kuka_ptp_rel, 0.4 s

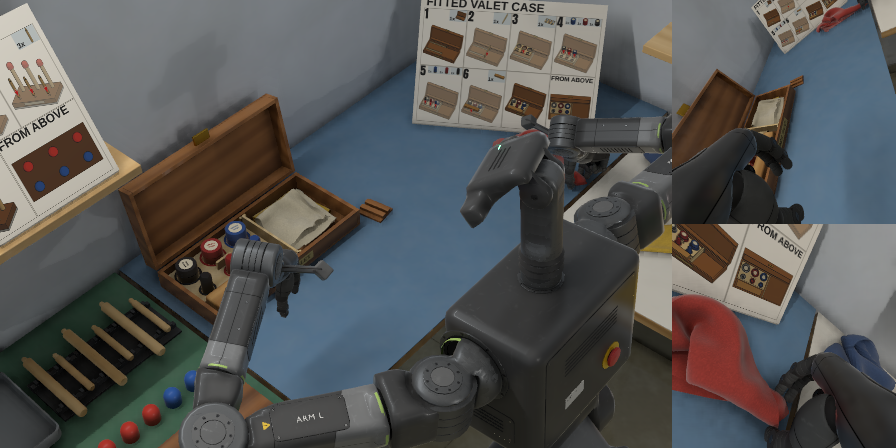R joints 78 98 -93 111 47 -83 113, 307 -613 15, 0 -2 -100, 0 -100 2, 35, tips 15 21 124, 24 71 125, 6 71 125, -10 41 66, -21 39 60. L joints 99 60 -80 120 94 -64 5, 430 156 183, 0 1 -100, -57 82 1, 40, tips 15 -19 124, 24 -74 125, 6 -74 125, -10 -40 66, -21 -39 60. Torso joints 230. Base. Camera -484 926 1496, 51 -51 -69, -73 -68 -5

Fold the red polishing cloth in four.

R: GRIP(22.2)
R: SET_thumb({thumb_x 0.1, thumb_y 4.0, thumb_z 0.0})
R: SET_index({index_x 0.0, index_y -6.2, index_z 0.0})
R: SET_middle({middle_x 0.0, middle_y -6.3, middle_z 0.0})
L: GRIP(40.9)
